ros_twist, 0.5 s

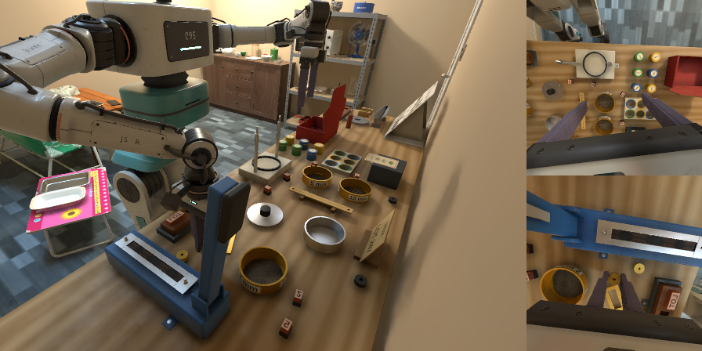R 398 -348 58, -1 0 -100, -98 18 1, 26. L 458 224 288, 0 0 -100, 0 100 0, 128. Base. Camera 658 -700 524, -30 80 -52, 92 38 5

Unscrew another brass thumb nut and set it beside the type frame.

right_twist: {linear: {x: 0.000, y: 0.000, z: -0.084}, angular: {x: 0.00, y: 0.00, z: 0.00}}
right_gripper: {position: 0.023}
left_twist: {linear: {x: 0.000, y: 0.000, z: 0.000}, angular: {x: 0.00, y: 0.00, z: 0.00}}
left_gripper: {position: 0.128}
cmd_vel: {linear: {x: 0.000, y: 0.000}, angular: {z: 0.000}}
